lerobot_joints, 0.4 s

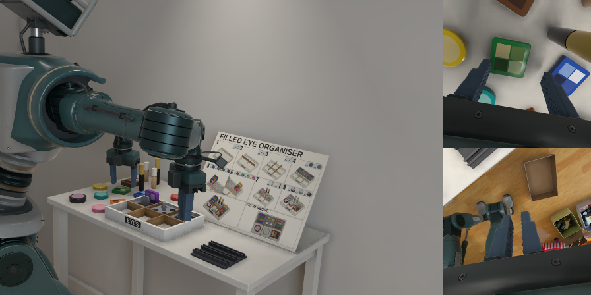R joints 102 82 -115 136 -98 80 58, 298 -302 159, 0 1 -100, -5 -100 -1, 13. L joints 89 63 -121 107 -106 59 88, 411 330 44, 7 5 -100, 61 -79 1, 69. Torso joints 403. Base. Camera -295 -1292 604, 56 80 -23, 83 -56 7
{"right_j1.pos": 102.3, "right_j2.pos": 81.6, "right_j3.pos": -115.2, "right_j4.pos": 136.3, "right_j5.pos": -98.0, "right_j6.pos": 79.6, "right_j7.pos": 57.8, "right_grip.pos": 12, "left_j1.pos": 88.7, "left_j2.pos": 62.7, "left_j3.pos": -120.5, "left_j4.pos": 107.0, "left_j5.pos": -106.4, "left_j6.pos": 59.4, "left_j7.pos": 87.9, "left_grip.pos": 63, "t1.pos": 403.3, "forward.pos": 0.0, "left.pos": 0.0, "turn_left.pos": 0.0}

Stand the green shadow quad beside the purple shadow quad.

{"right_j1.pos": 102.3, "right_j2.pos": 81.6, "right_j3.pos": -115.2, "right_j4.pos": 136.3, "right_j5.pos": -98.0, "right_j6.pos": 79.6, "right_j7.pos": 57.8, "right_grip.pos": 12, "left_j1.pos": 87.6, "left_j2.pos": 63.6, "left_j3.pos": -119.8, "left_j4.pos": 101.8, "left_j5.pos": -98.6, "left_j6.pos": 59.0, "left_j7.pos": 80.1, "left_grip.pos": 63, "t1.pos": 403.3, "forward.pos": 0.0, "left.pos": 0.0, "turn_left.pos": 0.0}
